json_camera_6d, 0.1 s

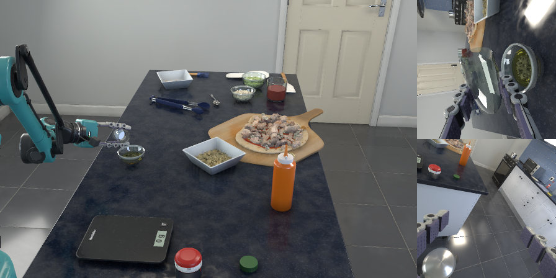R -53 321 470, 58 0 81, 81 -2 -58, 116. L -280 -12 1459, 73 4 68, -11 99 6, 39. Camera 763, 0 -89 -46
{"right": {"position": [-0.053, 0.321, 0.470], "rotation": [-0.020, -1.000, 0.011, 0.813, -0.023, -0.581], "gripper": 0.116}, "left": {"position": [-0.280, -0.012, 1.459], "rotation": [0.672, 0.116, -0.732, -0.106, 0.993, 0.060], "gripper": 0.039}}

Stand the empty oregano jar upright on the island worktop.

{"right": {"position": [-0.053, 0.321, 0.470], "rotation": [-0.021, -1.000, 0.010, 0.813, -0.023, -0.581], "gripper": 0.116}, "left": {"position": [-0.280, 0.005, 1.416], "rotation": [0.624, -0.239, -0.744, 0.109, 0.969, -0.220], "gripper": 0.000}}
